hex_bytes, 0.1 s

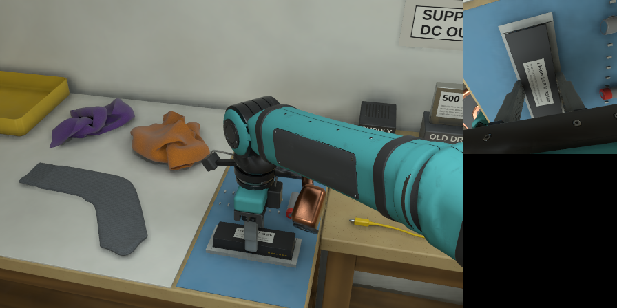R 28 652 719, 0 100 0, 25 1 97, 46. Camera 684, -1 55 83, 100 2 0

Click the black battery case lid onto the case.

7FE801819800800800ACD
